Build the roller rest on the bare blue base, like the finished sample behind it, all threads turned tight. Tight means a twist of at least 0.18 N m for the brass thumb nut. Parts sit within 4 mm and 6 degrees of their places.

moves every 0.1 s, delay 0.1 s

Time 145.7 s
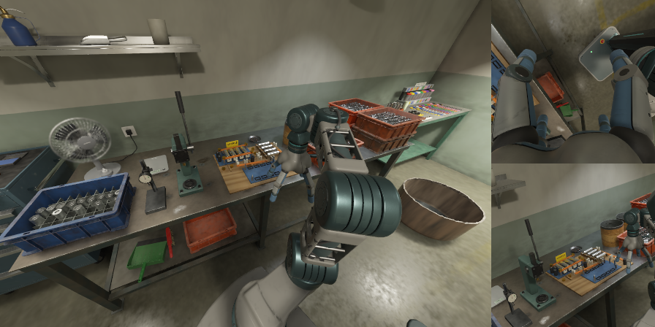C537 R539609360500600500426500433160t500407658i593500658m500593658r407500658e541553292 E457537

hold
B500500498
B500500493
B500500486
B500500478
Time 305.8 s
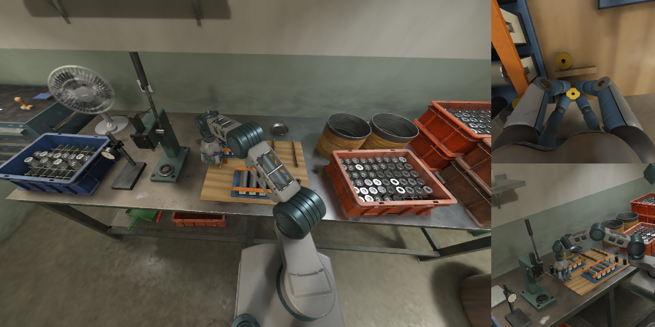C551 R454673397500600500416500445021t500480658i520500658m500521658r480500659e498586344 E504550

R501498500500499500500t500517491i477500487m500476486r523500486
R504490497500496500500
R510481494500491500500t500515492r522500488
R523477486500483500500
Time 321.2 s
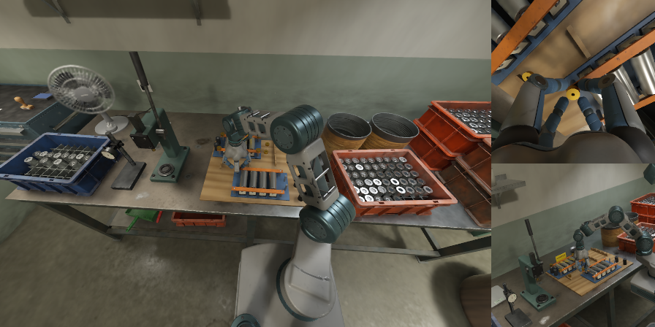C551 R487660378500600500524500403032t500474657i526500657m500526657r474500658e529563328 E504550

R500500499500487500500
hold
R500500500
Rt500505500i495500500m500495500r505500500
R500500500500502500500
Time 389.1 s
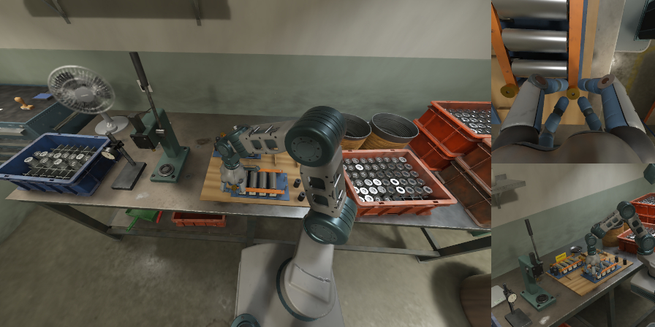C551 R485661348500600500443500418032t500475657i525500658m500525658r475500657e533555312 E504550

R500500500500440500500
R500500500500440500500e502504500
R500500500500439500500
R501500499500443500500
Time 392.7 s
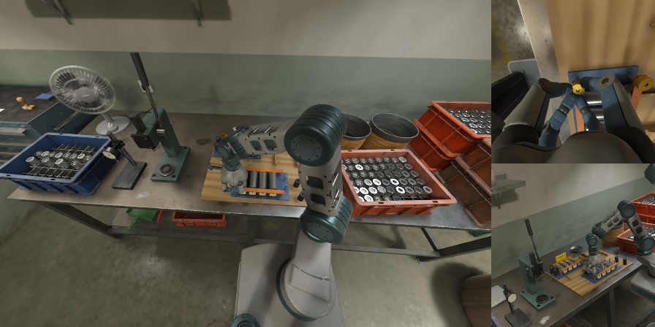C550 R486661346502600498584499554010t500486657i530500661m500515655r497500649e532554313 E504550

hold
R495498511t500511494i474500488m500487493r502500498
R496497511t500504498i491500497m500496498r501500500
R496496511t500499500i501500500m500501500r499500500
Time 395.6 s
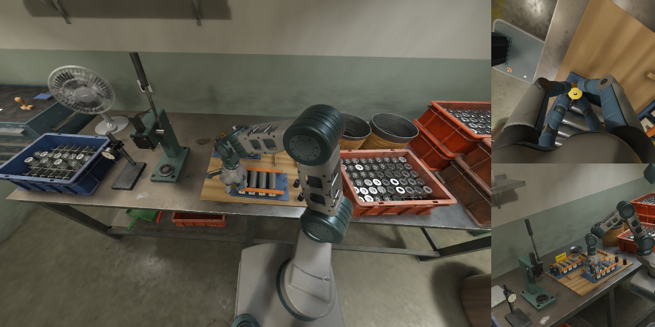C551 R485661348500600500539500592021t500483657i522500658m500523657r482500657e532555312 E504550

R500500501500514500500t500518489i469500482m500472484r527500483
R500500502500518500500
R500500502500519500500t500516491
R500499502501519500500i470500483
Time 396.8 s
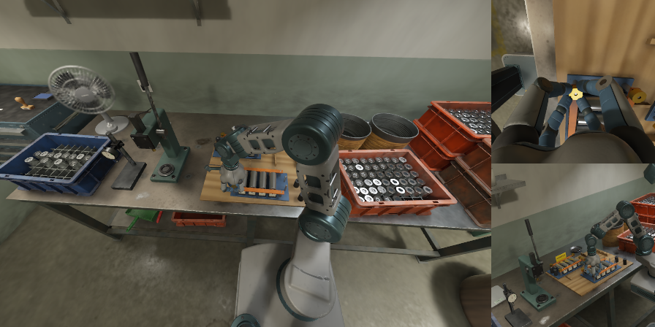C550 R485661348500600500573500568018t500485656i522500658m500522657r485500656e532554313 E504550

R501498504500500500500t500499500i501500500m500501500r499500500
R501498504500497500500t500497500i503500500m500503500r497500500
R501499504500483500500t500496500i504500500m500505500r496500500
R500499503500472501500r497500499
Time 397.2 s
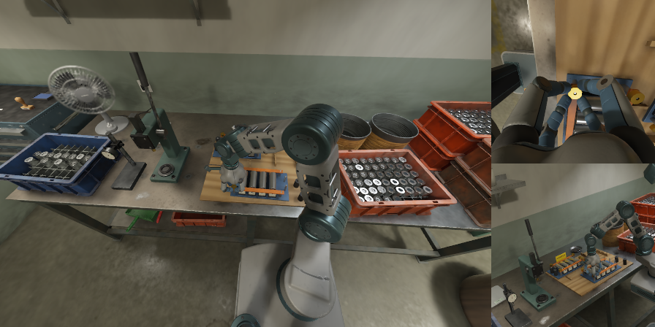C551 R485661348500600500565500576025t500480657i525500658m500525657r481500657e532554313 E504550

R500499501500478500500t500499499i501500500m500501500
R500500500m500498500
hold
hold
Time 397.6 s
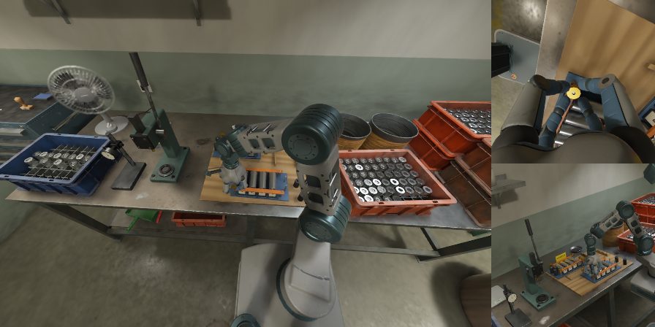C551 R485661348501600500549500587027t500479656i526500658m500525657r479500656e531554313 E504550

Rt500501501i493500499m500496500r502500501
R500501500m500496500
Rt500502501m500496500
Rt500498501m500495500r498500501
Ri501500500m500495500
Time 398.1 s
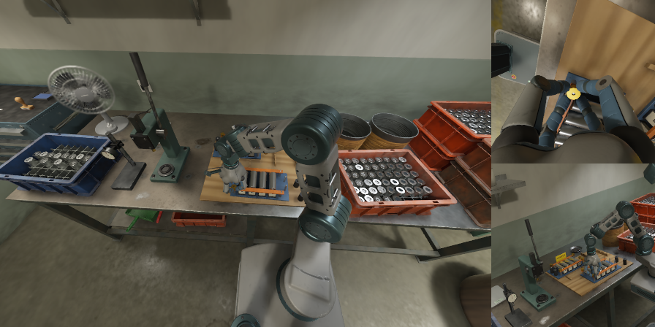C551 R485661349500600500549500587023t500478657i521500658m500521658r479500657e531555313 E504550

Rt500504498i493500497m500494497r507500497
R501500500500501500500t500512494i482500491m500484491r518500491
R500500500500508501500t500517491i473500485m500476485r526500485
R500500500500515501500i474500485m500475485
R500499500500518500500t500517491i472500483m500473483r527500484
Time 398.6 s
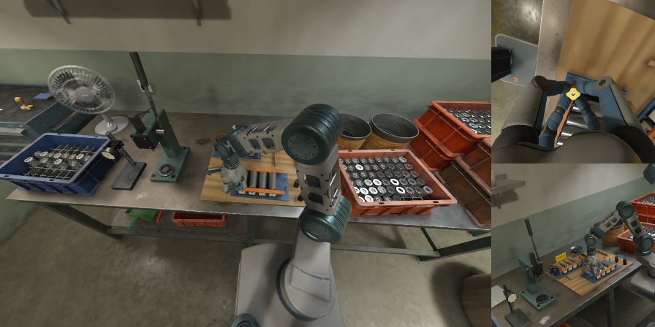C551 R485661349500600500558500581019t500481656i519500657m500519657r482500656e532554313 E504550

R500499500500519500500t500519490i469500480m500471481r530500481
R500499500500515500500
R500499500500510500500
R500499500500506500500
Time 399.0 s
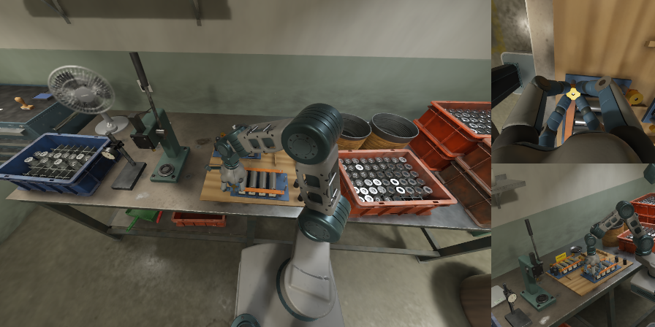C551 R485661349500600500572500569018t500481656i519500657m500519657r482500656e531554313 E504550

hold
hold
Rt500514493i476500486m500477487r523500487
R500498500t500505498i491500496m500492496r508500496
Rt500499500i501500500m500501500r499500500
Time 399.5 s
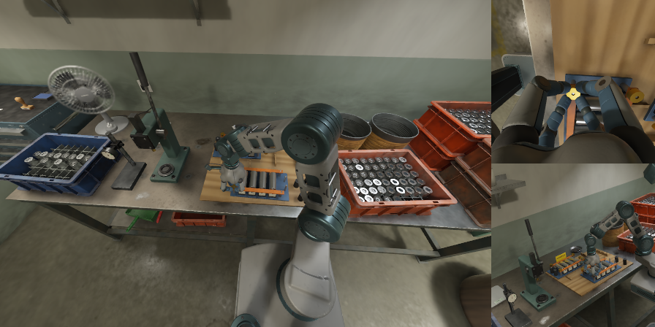C551 R485661349500600500574500568019t500481656i519500657m500519657r482500656e531554313 E504550

Rt500497500i503500500m500503500r497500500
Rt500497500i503500500m500503500r497500500
hold
hold
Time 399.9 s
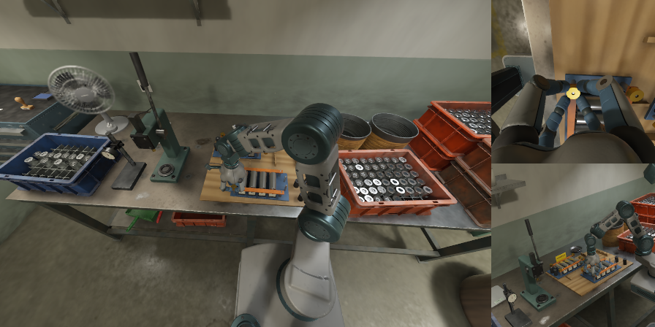C551 R485661349500600500575500567024t500478656i522500657m500522657r479500657e531554313 E504550

Rt500499500i502500500m500502500r498500500
Rt500498500m500502500r497500500
Rt500498501i502500500m500502500
R500498500i499500500m500500501r499500500
R501487500t500502499i494500498m500494498r506500498
R503477504500497500500t500499500i499500500m500501500r499500500
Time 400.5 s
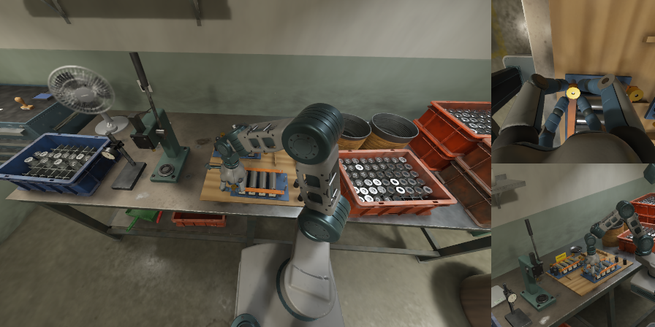C551 R485659349500600500575500566029t500476657i523500657m500523657r476500657e533553312 E504550

R513481520500488500500t500505498i493500497m500494497r506500498
R524492537500478500500t500498501i502500501m500502501r497500501
R529500544500471499500t500502499i495500498m500495498r504500498e510509516
R528500543500469499500t500505498i491500496m500490496r509500496
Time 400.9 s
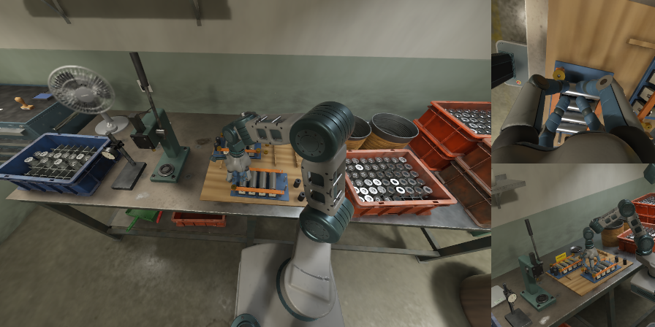C551 R493654361500600500553500585025t500477657i520500656m500521656r478500656e537554315 E504550

R525500539501468500500t500508496i488500494m500487494r512500494
R522500537501467500500t500506498i491500496m500491496r509500497
R522500535501467500500t500495503i510500504m500510504r491500504
R522500534500467500500r489500506
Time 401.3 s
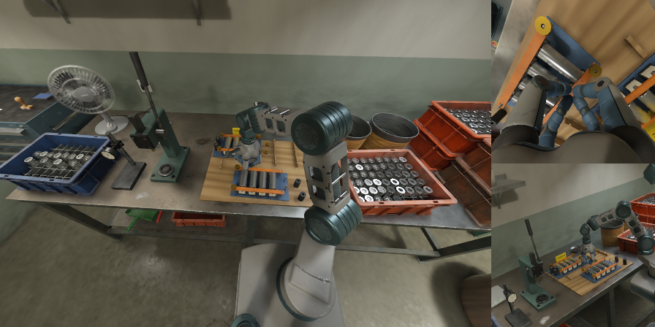C551 R502653376500600500514500599009t500484654i511500652m500512652r488500652e539557321 E504550

R521500533500467500500m500511505
R521500533501467500500
R522500534501467500500
R523500535501467499500i501500501r499500500
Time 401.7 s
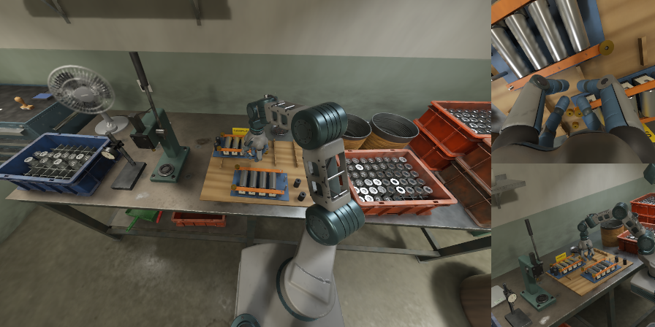C551 R511653390500600500466500594027t500477657i523500657m500523657r477500657e541561329 E504550

R523501537501467499500
R524501539501467499500
R527502542500468500500
R527507542500471500500
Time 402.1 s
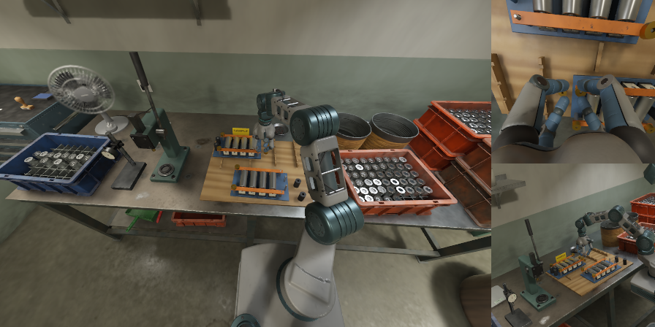C551 R522654406500600500426500568028t500477657i524500658m500523658r477500657e543568339 E504550

R518519529501481500500
R507529512501490500500
R501522502
R500511500
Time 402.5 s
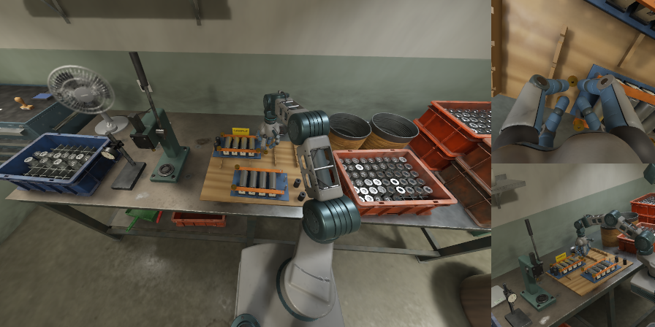C551 R528663416500600500412500547028t500477657i524500658m500524658r476500657e545579349 E504550

hold
R500501500
hold
R500500500
hold
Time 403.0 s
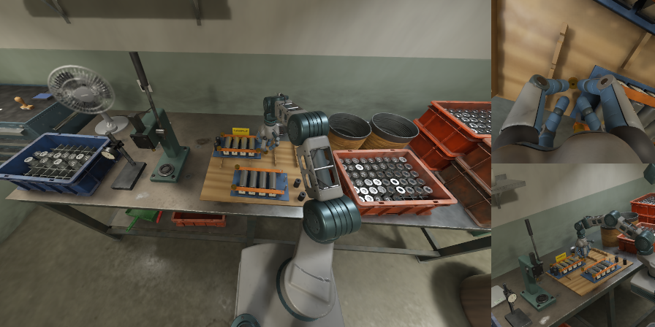C551 R528664416500600500412500548028t500477657i524500658m500524658r476500657e545579349 E504550

hold
R500502500t500505500i495500500m500495500r505500500
R500504499
R500506499t500505500i495500500m500495500
R500508499t500504500i495500500m500495500r505500500e501505502
R500509500t500505498i492500497m500492497r508500497e501507503
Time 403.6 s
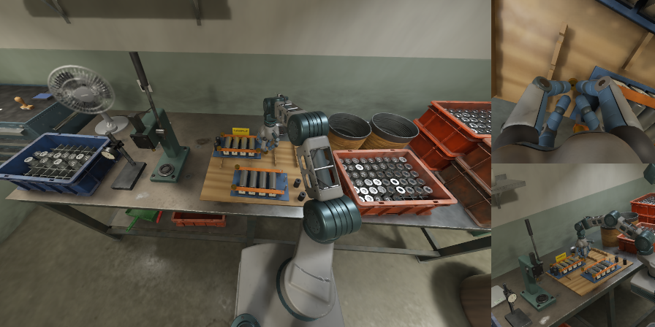C551 R528666416500600500412500548018t500482657i519500658m500519658r481500657e545580349 E504550

R500509500t500502500i497500500m500497500r503500500
R500507500t500506497i490500495m500490495r509500495
R500506500t500498501i501500501m500502501r498500501
R501505500t500499501i502500501
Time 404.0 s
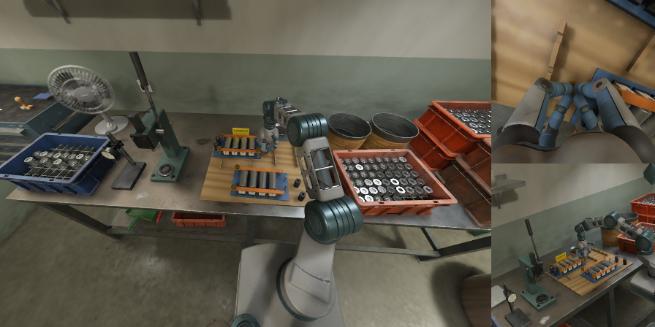C551 R528669416500600500412500547006t500487656i512500656m500512656r488500655e545581350 E504550

R500504500
R500502500m500502501
R500501499
R501500495
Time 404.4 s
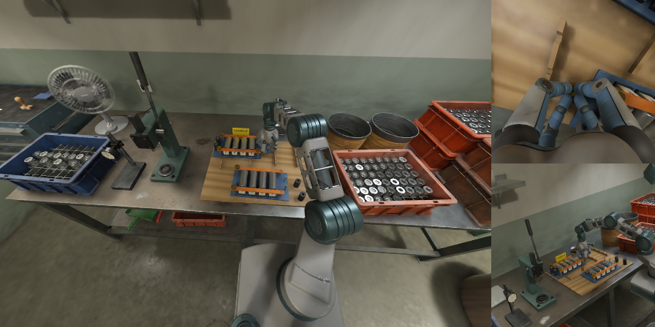C551 R528671416500600500412500547012t500484657i515500657m500516657r484500657e545582350 E504550

R501500490
R501500487
R501500487r501500500
R502500488
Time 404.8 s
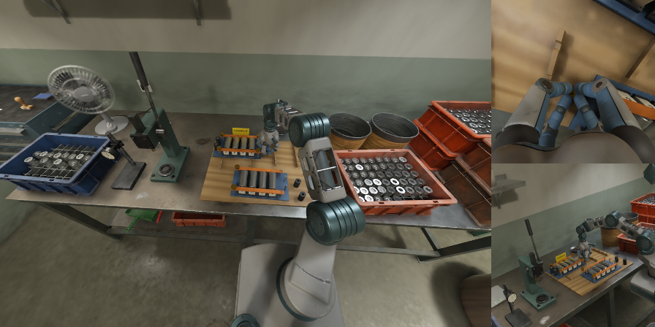C551 R528671413500600501412499548012t500484657i515500657m500516657r483500657e546579347 E504550

R502500488r502500500
R501500492r502500500
Rm500499500r503500500
hold
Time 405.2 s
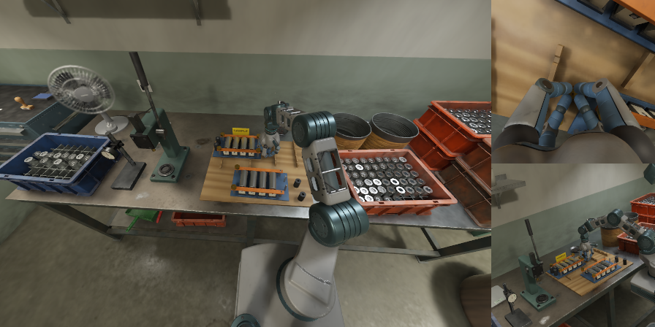C551 R529670408500600501412500548013t500484657i515500657m500516658r483500658e547576344 E504550

hold
hold
R499495499500509500500t500490500i510500500m500510499r490500499
R497489498500519500500m500511499r488500499
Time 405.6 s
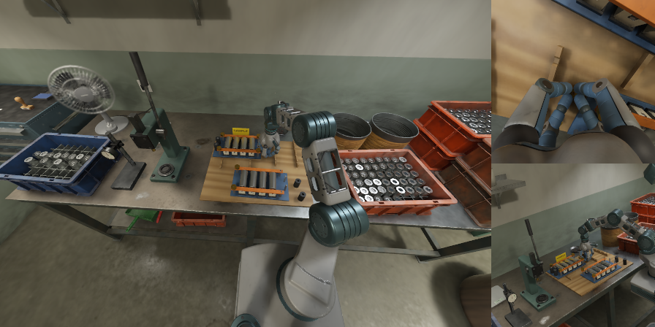C551 R529670408500600500413500549013t500484657i515500657m500516658r485500658e547576344 E504550

R496486497500524500500m500509500
R497487497500524500500m500503500r495500500
R498494498500515500500
R499500500
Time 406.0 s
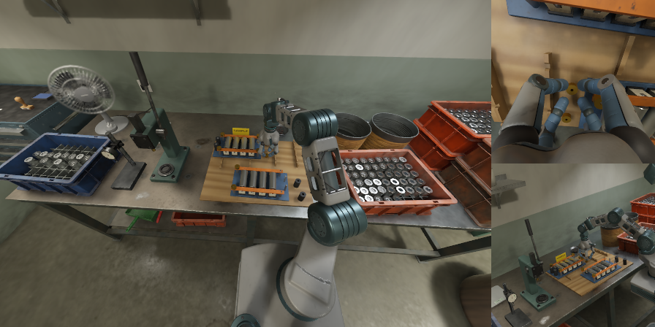C551 R528666407500600501431500572032t500475657i525500657m500526657r474500657e546573343 E504550

R500502500499501500500
R500501500r501500500
hold
hold
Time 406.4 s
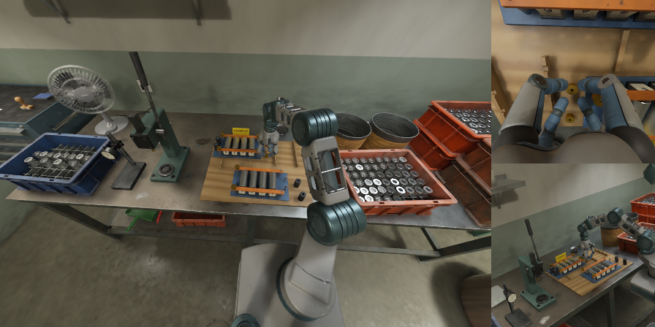C551 R527666407500600500435500576032t500475658i525500657m500525657r474500657e546573343 E504550

hold
R502508505
R503516509500501500500
R502518507
R501514502
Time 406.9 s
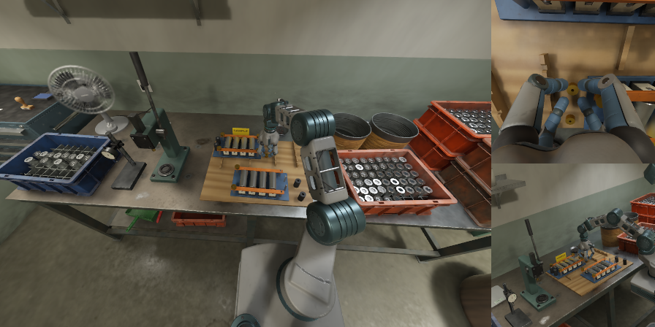C551 R528670409500600499435500576032t500475658i525500657m500525657r475500657e545577346 E504550

R501508499501500500500
hold
hold
hold
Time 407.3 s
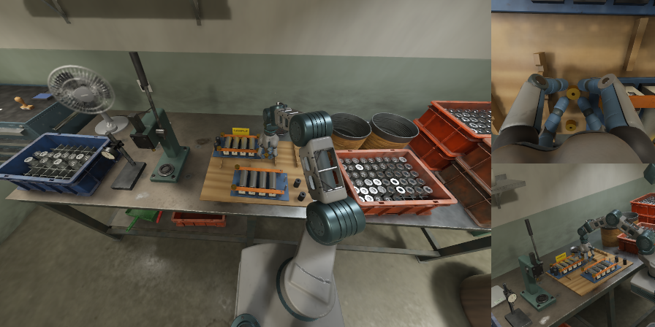C551 R528673409500600500435500576032t500475657i525500657m500525657r475500657e546577346 E504550

Rt500505500i496500500m500496500r504500500
hold
Rt500505500i496500500m500496500r504500500
Rt500505500i495500500m500496500r504500500
Rt500501500i495500500m500501500r505500500
Rt500503498i495500498m500495498r505500498
Rt500509495i487500493m500486493r513500493
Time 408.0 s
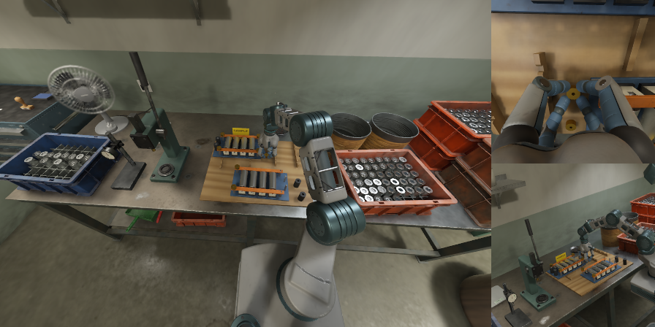C551 R528673409500600500435500576023t500480658i521500658m500522658r479500658e546577346 E504550

Rt500514492i480500488m500478488r520500488
R500497500t500514493i478500488m500478488r522500488
R500485500i479500488r521500488
R501473498500497500500
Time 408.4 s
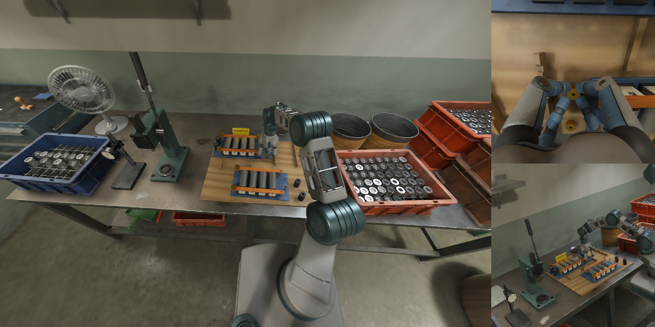C551 R528672409500600500435500576020t500482656i519500657m500521657r480500657e546576345 E504550

R505472486500483500500e510485483
R511477473500467500500
R514483468500458500500
R512488469499455500500
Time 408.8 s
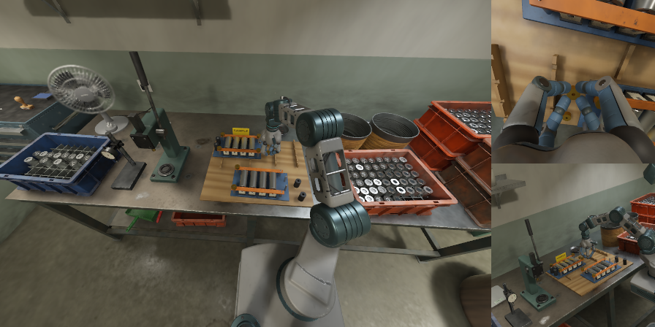C551 R531661402500600501414499552020t500482656i519500657m500521657r480500657e551568336 E504550

R510491472499455499500
R510491473500455499500
R511491473500454500500
R511491473499454500500
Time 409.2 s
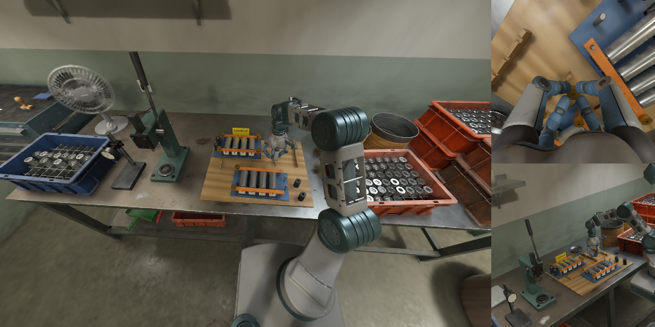C551 R535658391500600501400500496020t500482656i519500657m500521657r480500657e555563328 E504550

R511490471499455499500
R511491470499456499500
R511497472499464500500
R509505478499474500500
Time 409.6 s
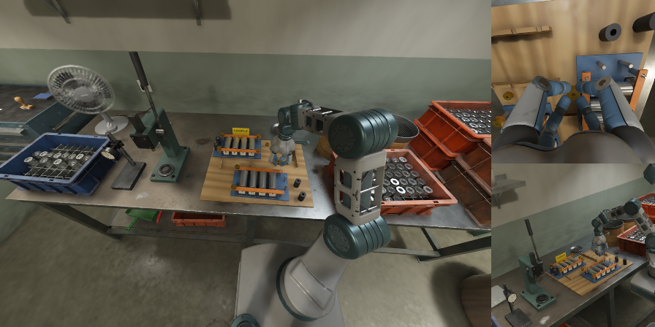C551 R540654379500600501424501435020t500482656i519500657m500521657r480500657e561558317 E504550

R504507488500486500500
R501505496
hold
R501501501499501500500
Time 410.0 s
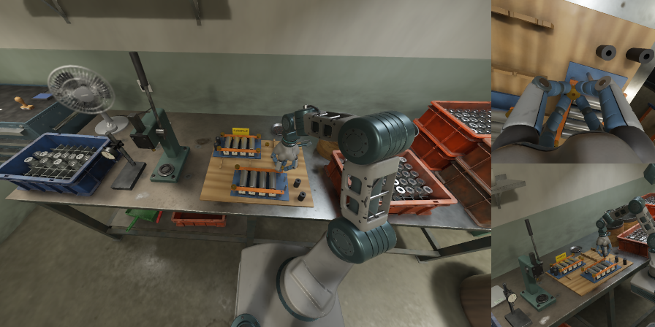C551 R542656373500600501442501418020t500482656i519500657m500521657r480500657e563556312 E504550

R500500500
hold
hold
hold
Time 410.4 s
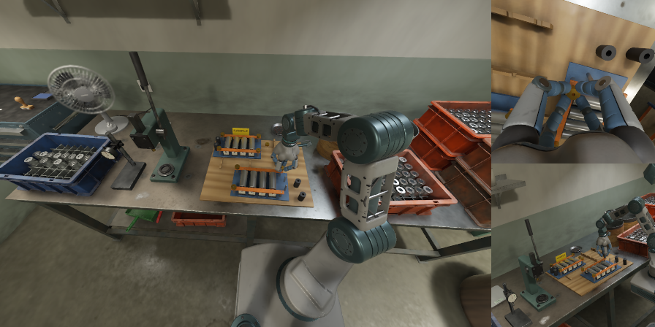C551 R542656373500600500442500419020t500482656i519500657m500521657r480500657e563556313 E504550

R500502501501500500500
R500504501
R500505500
R500506500
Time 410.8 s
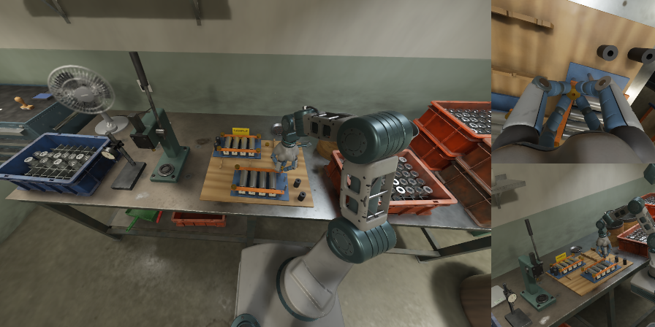C551 R542657373500600501442501419020t500482656i519500657m500521657r480500657e563557313 E504550

R500506500
R500506500
hold
Rt500512494i479501488r521501488
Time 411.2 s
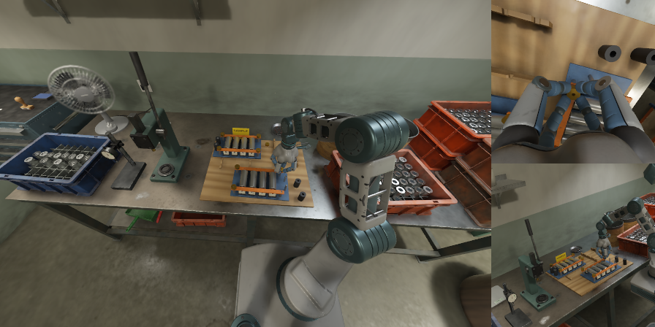C551 R542660373500600500442500419020t500481656i519500657m500520657r480500657e562557314 E504550

Ri479501488r521501488
Ri479501488r521501488
R500499500500502500500i479501488r521501488
R499499500500509500500i479501488r521501488
R499499500500518500500i479501488r521501488e501502499
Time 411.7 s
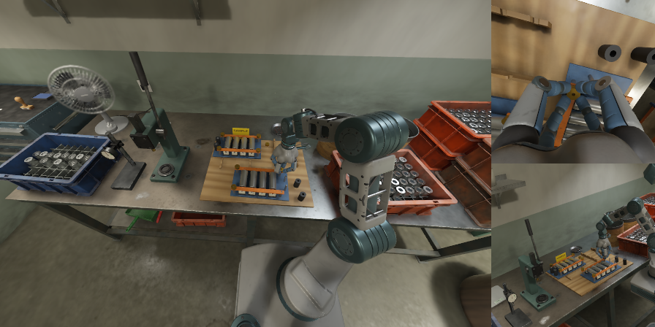C551 R542660373500600500440500420020t500481656i519500657m500520657r480500657e562557314 E504550

R499499500500534500500i479501488r521501488
R499499500500548500500i479501488r521501488
R499499500500555500500i479501488r521501488
R499499500500556500500t500512495i479501488r521501489
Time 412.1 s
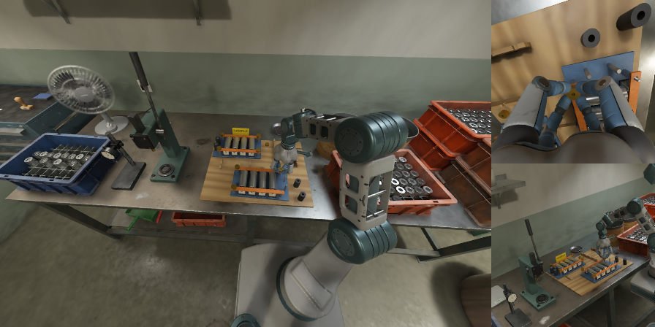C551 R542660373500600500403500474020t500481656i519500657m500520656r481500657e562557314 E504550

R499499500500556500500i479501488r521501489
R499499501500556500500i479501488r521501488
R499499501501556500500t500512494i479501488r521501488
R499499501501556500500i479501488r521501488e501501499
